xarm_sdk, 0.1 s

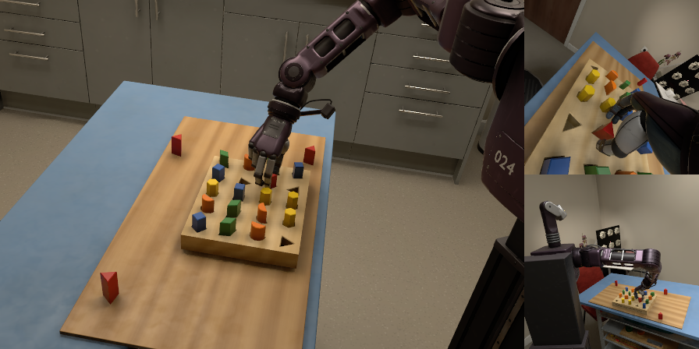R 248 -427 70, 2 -3 -100, 74 68 0, 35, tips 13 16 105, 20 63 105, 5 63 105, -8 36 52, -18 34 47. Base. Camera 607 353 675, -33 -75 -58, -93 35 8
arm.set_servo_cartesian([248.0, -426.7, 69.6, -179.8, 1.8, 132.5])
arm.set_gripper_position(365)
arm.move_thumb(12.8, 15.7, 104.5)
arm.move_index(19.9, 63.1, 105.5)
arm.move_middle(5.3, 62.8, 105.2)
arm.move_ring(-8.1, 35.6, 51.7)
arm.move_little(-18.4, 33.9, 46.8)
base.move(0.0, 0.0, 0.0)

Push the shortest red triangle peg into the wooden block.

arm.set_servo_cartesian([243.7, -429.8, 87.1, -179.8, 1.8, 129.5])
arm.set_gripper_position(366)
arm.move_thumb(13.0, 15.8, 104.5)
arm.move_index(19.8, 62.8, 105.5)
arm.move_middle(5.4, 62.4, 105.3)
arm.move_ring(-8.1, 33.6, 54.1)
arm.move_little(-18.1, 33.8, 47.7)
base.move(-0.1, -0.1, 0.0)
